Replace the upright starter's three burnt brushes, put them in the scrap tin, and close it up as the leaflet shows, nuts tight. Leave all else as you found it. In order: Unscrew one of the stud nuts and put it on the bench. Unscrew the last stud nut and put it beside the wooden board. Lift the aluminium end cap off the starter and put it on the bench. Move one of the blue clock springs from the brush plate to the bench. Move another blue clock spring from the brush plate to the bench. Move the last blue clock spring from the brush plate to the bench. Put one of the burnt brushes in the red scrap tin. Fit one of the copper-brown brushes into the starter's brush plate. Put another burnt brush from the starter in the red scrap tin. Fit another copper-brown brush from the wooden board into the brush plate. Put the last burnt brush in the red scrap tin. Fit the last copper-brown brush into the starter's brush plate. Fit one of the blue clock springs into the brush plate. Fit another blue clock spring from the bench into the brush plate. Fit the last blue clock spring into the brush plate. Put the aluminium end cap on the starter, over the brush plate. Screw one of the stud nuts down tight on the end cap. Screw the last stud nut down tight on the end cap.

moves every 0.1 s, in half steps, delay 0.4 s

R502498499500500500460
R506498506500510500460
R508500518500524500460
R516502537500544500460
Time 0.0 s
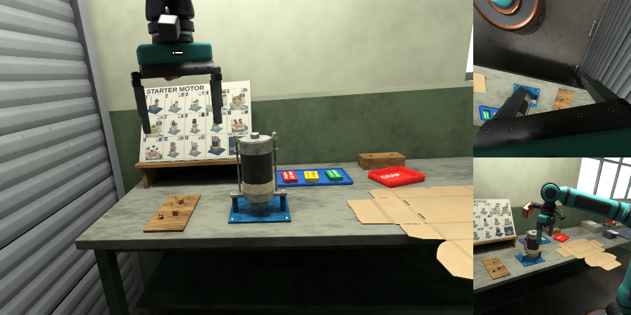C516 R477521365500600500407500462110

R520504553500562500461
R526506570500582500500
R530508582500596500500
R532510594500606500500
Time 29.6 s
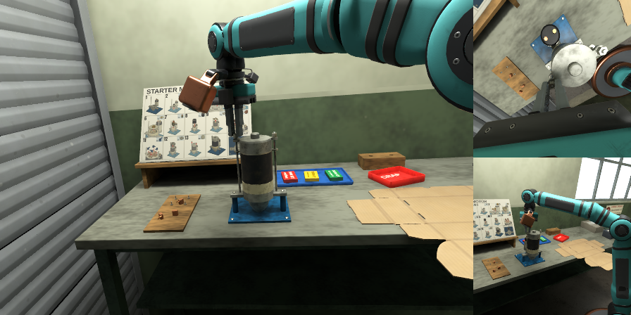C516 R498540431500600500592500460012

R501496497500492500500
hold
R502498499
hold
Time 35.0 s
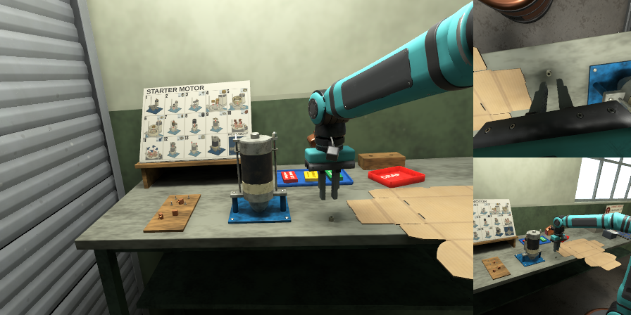C516 R553577415500600500401500513019

R442388528499622498500
R440394529498622501500
R438406528500622500500
R438420528498618501500
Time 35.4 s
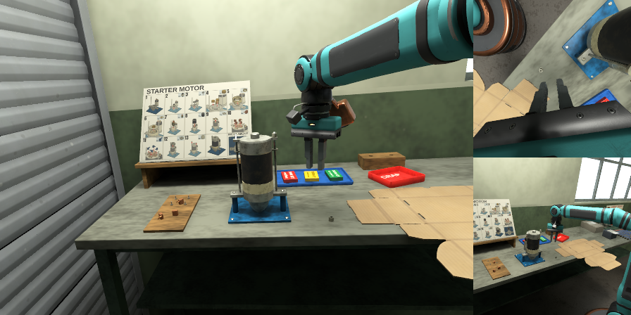C516 R546560419499600500426499567019

R438438525500610500500
R442454523498598501500
R448472518500580500500
R459488513498560501500
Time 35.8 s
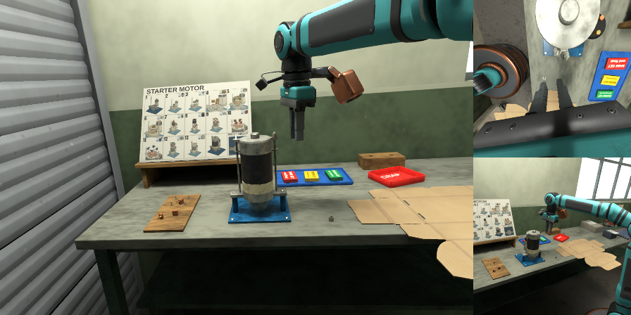C516 R535542424500600500492500600019

R474502507501536502500
R490510503
R497510499
hold
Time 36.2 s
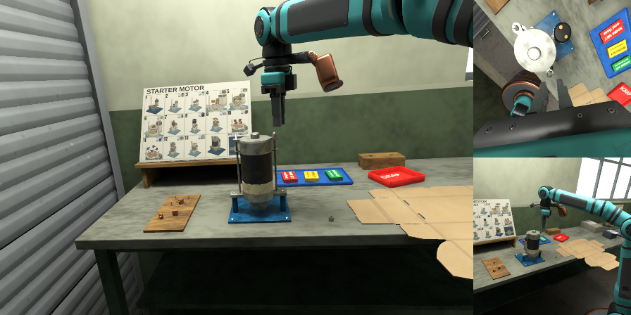C516 R524534428500600500552500585019

hold
hold
R502508499
R503518498
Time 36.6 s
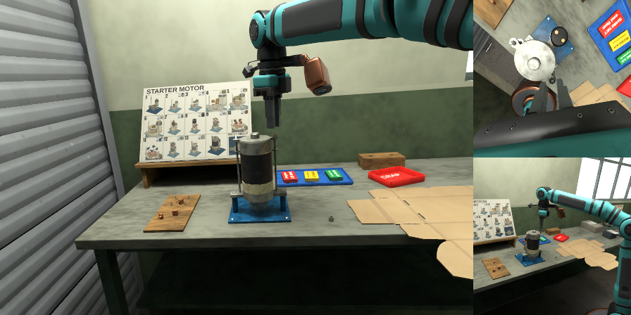C516 R523536429500600500558500582019

R502526499499498498500
R501526497
R501520497
R501512497500500500481
hold
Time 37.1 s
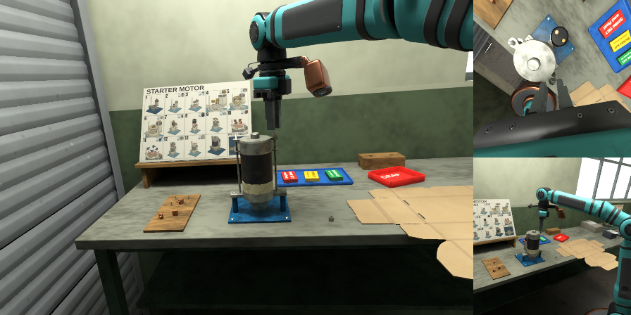C516 R523538429500600500558500582019

hold
hold
R502500499500492500500
R502500499500456500500
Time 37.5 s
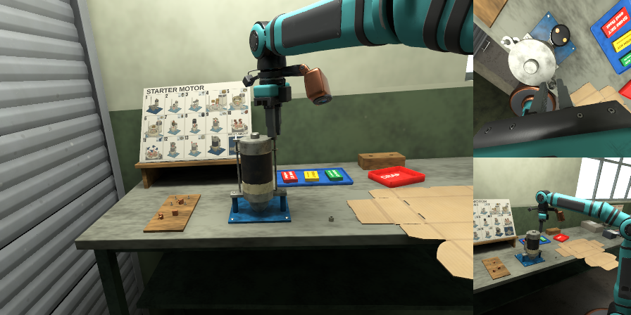C516 R523541429500600500557500582012

R502500499501412502500
R501500497501380502500
R501498497500370500500
R501498497500368500500
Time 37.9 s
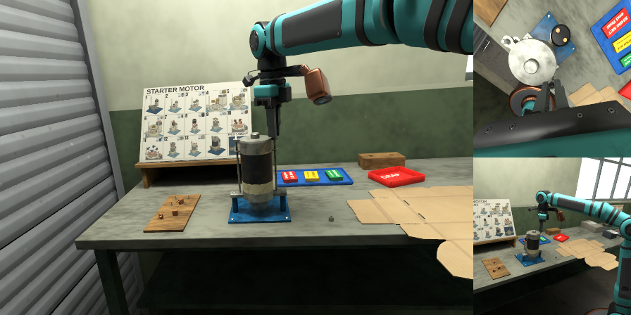C516 R523541429500600500555500584011

R501498497500368500500
R501498497500368500500
R501498497501370502500
R501498497501370502500
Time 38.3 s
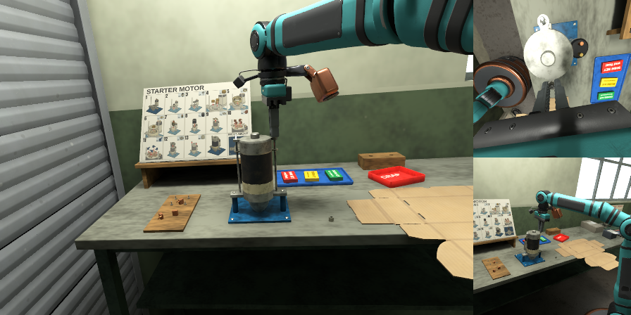C516 R523541429500600500488500599011

R501498497501370502500
R501498497501368502500
R501498497501368502500
R501498497501368502500
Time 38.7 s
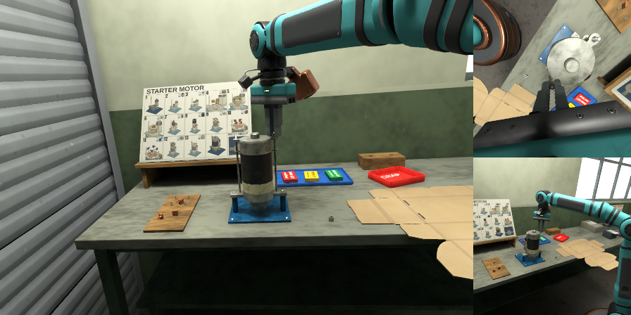C516 R523541429500600500420500560011

R501498497501370502500
R501498497501370502500
R501498497500370500500
R501498497500368500500
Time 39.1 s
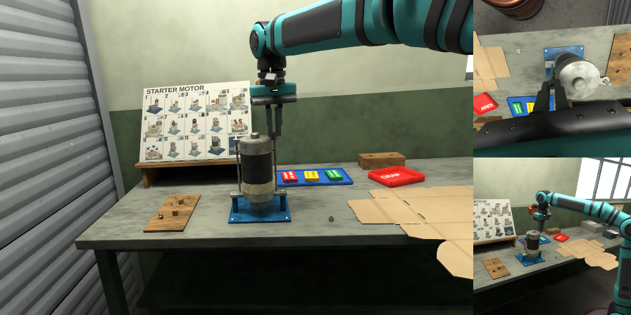C516 R523541429500600500404500473011

R502498499498368501500
R502498499498370501500
R502498499498370501500
R502498499500370500500
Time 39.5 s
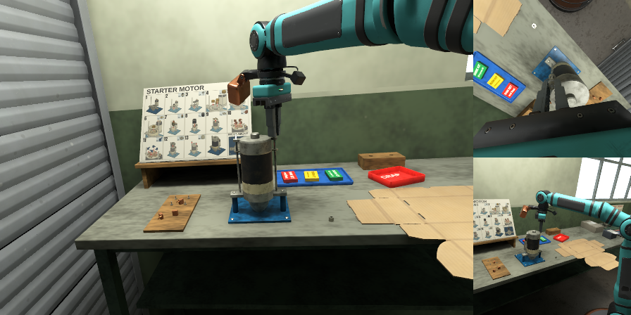C516 R523541429500600500445500417011

R501498497500368500500
R502498499500368500500
R502498499500370500500
R502498499500370500500
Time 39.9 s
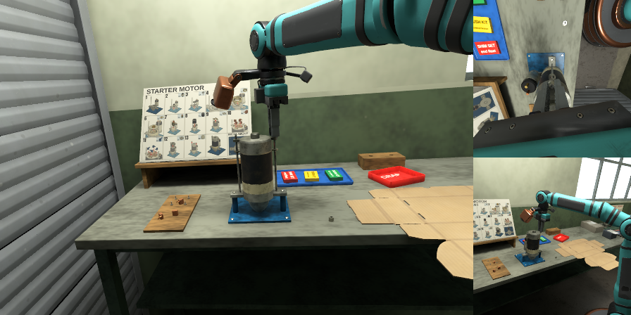C516 R523541429500600500532500405011

R502498499500370500500
R502498499500396500500
R502500499500440500500
hold
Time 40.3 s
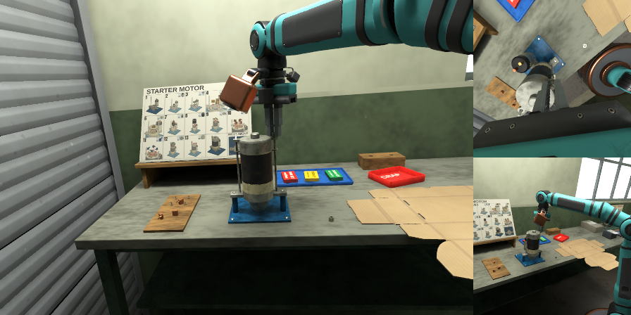C516 R523541429500600500586500449011

hold
hold
R502500499500546500513
R502500499500592500500
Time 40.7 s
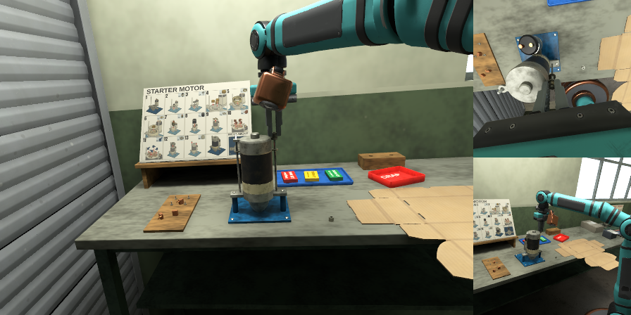C516 R523541429500600500600500503011

R501498497500626500500
R501496497500632500500
R501496497500632500500
R501498497500632500500
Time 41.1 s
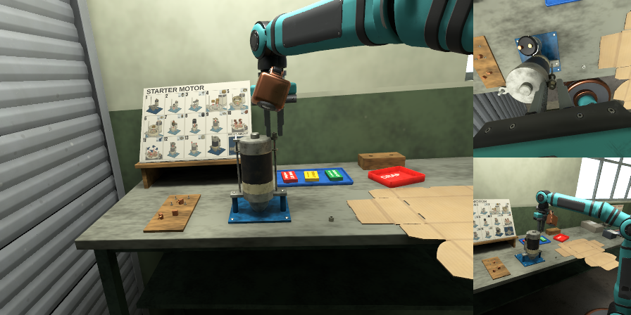C516 R523541429500600500598500481024

R499498498500632500500
R501498497500632500500
R501498497500632500500
R501498497500632500500
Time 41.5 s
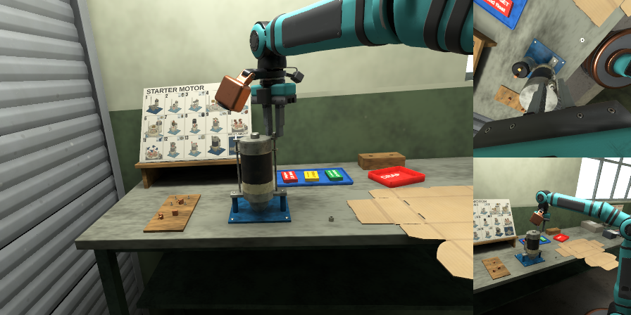C516 R523541429500600500561500421024

R501496497502632499500
R502496499502632499500
R502496499502630499500
R501498497502630499500
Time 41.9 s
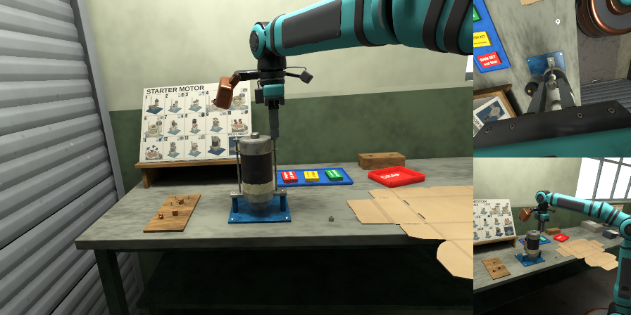C516 R523541429500600499474499403024

R499498498502630499500
R499498498500632500500
R499498498500632500500
R501498497500632500500
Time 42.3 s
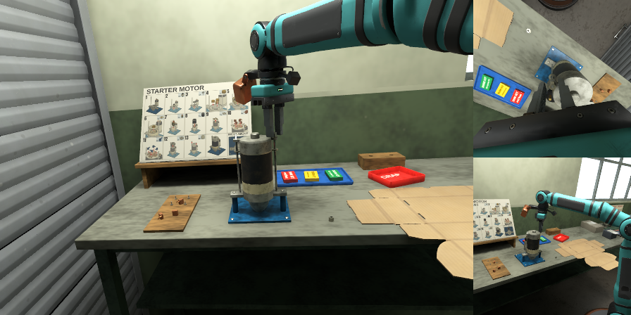C516 R523541429500600499418499443024

R501498497501632497500
R501498497499632498500
R502498499500632500500
R502498499500630500500
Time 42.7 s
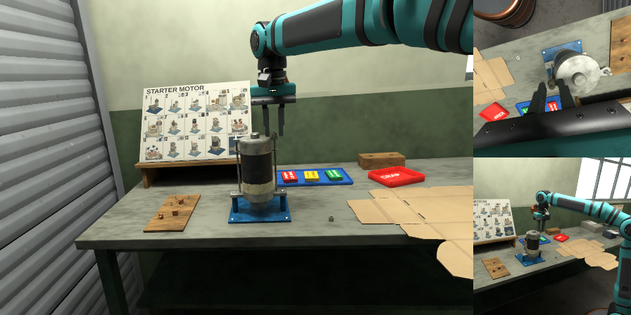C516 R523541429499600499405500531024

R502496499500630500500
R499498498499632498500
R499498498499632498500
R501498497499630498476
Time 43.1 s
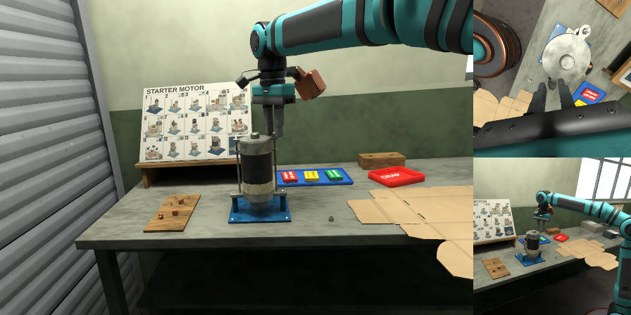C516 R523541429499600500449500586024

R501498497500574500500
R501498497500488500500
R501498497498410501500
R502498499498374501500
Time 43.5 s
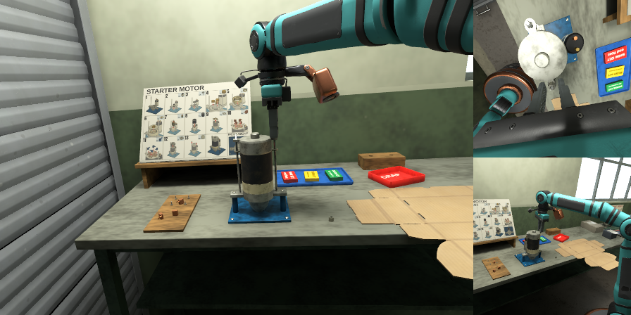C516 R523541429500600500527500596024

R502498499500368500500
R502498499501368502500
R501498497501368502500
R501498497501368502500
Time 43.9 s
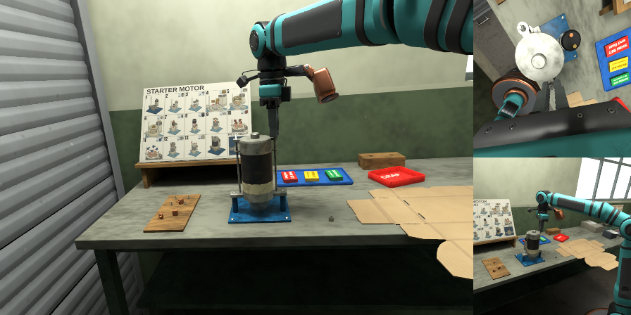C516 R523541429500600500519500598011

R501498497503368501500
R501498497501370502500
R501498497501370502500
R502498499501368502500
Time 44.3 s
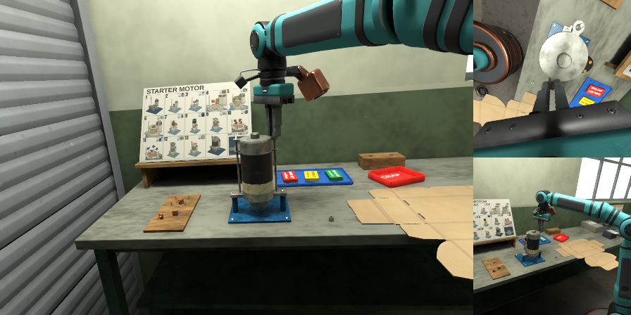C516 R523541429500600499441501581011

R502498499501368502500
R502498499501368502500
R501498497501370502500
R501498497501368502500
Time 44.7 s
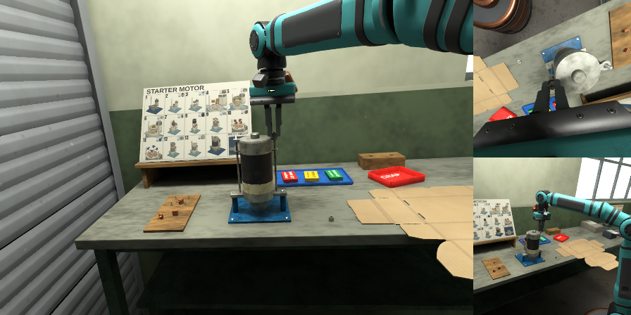C516 R523541429500600500401500513011

R501498497500368500500
R502498499500368500500
R502498499500368500500
R502498499498368501500
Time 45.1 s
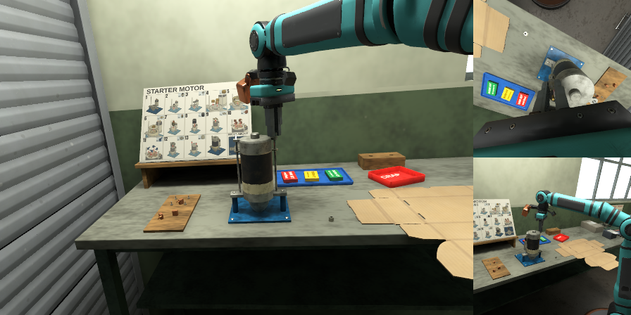C516 R523541429500600500423500437011

R502498499498368501500
R502498499498370501500
R502498499500370500500
R502498499500370500500
